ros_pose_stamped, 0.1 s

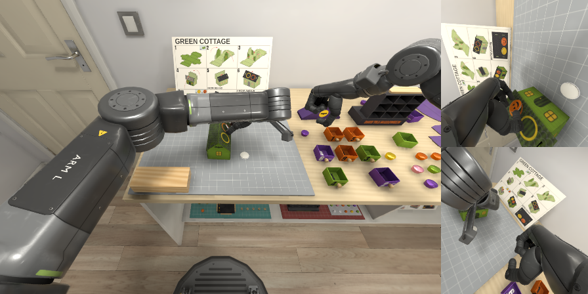R 493 -270 171, -7 12 -99, 87 49 0, 0, tips 17 24 106, 20 35 72, 6 43 75, -10 40 67, -21 39 60. L 544 -30 91, 5 70 -71, -95 24 18, 13, tips 17 -27 107, 17 -67 108, 6 -43 74, -10 -40 66, -21 -39 60. Base. Head 0 45. Camera 109 -3 493, 65 0 -76, 0 -100 0
right_pose: {position: {x: 0.4933, y: -0.2703, z: 0.1713}, orientation: {x: -0.502, y: -0.862, z: -0.036, w: 0.061}}
right_gripper: {position: 0.0000}
right_thumb: {thumb_x: 0.0165, thumb_y: 0.0242, thumb_z: 0.1064}
right_index: {index_x: 0.0196, index_y: 0.0353, index_z: 0.0720}
right_middle: {middle_x: 0.0057, middle_y: 0.0431, middle_z: 0.0747}
right_ring: {ring_x: -0.0099, ring_y: 0.0401, ring_z: 0.0666}
right_little: {little_x: -0.0208, little_y: 0.0391, little_z: 0.0597}
left_pose: {position: {x: 0.5437, y: -0.0298, z: 0.0913}, orientation: {x: -0.540, y: 0.750, z: 0.294, w: 0.244}}
left_gripper: {position: 0.0134}
left_thumb: {thumb_x: 0.0170, thumb_y: -0.0268, thumb_z: 0.1065}
left_index: {index_x: 0.0175, index_y: -0.0669, index_z: 0.1076}
left_middle: {middle_x: 0.0064, middle_y: -0.0434, middle_z: 0.0739}
left_ring: {ring_x: -0.0100, ring_y: -0.0403, ring_z: 0.0657}
left_little: {little_x: -0.0214, little_y: -0.0388, little_z: 0.0597}
base: {forward: 0.0000, left: 0.0000, turn_left: 0.000}
head: {pan: -0.001, tilt: 0.787}

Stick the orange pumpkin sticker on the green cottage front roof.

right_pose: {position: {x: 0.4934, y: -0.2704, z: 0.1712}, orientation: {x: -0.502, y: -0.862, z: -0.036, w: 0.061}}
right_gripper: {position: 0.0004}
right_thumb: {thumb_x: 0.0167, thumb_y: 0.0242, thumb_z: 0.1065}
right_index: {index_x: 0.0197, index_y: 0.0350, index_z: 0.0722}
right_middle: {middle_x: 0.0057, middle_y: 0.0431, middle_z: 0.0748}
right_ring: {ring_x: -0.0100, ring_y: 0.0400, ring_z: 0.0667}
right_little: {little_x: -0.0210, little_y: 0.0384, little_z: 0.0593}
left_pose: {position: {x: 0.5457, y: -0.0270, z: 0.0922}, orientation: {x: -0.540, y: 0.750, z: 0.294, w: 0.244}}
left_gripper: {position: 0.0152}
left_thumb: {thumb_x: 0.0170, thumb_y: -0.0238, thumb_z: 0.1065}
left_index: {index_x: 0.0175, index_y: -0.0649, index_z: 0.1076}
left_middle: {middle_x: 0.0064, middle_y: -0.0434, middle_z: 0.0749}
left_ring: {ring_x: -0.0100, ring_y: -0.0403, ring_z: 0.0667}
left_little: {little_x: -0.0204, little_y: -0.0388, little_z: 0.0597}
base: {forward: 0.0000, left: 0.0001, turn_left: 0.000}
head: {pan: 0.001, tilt: 0.786}
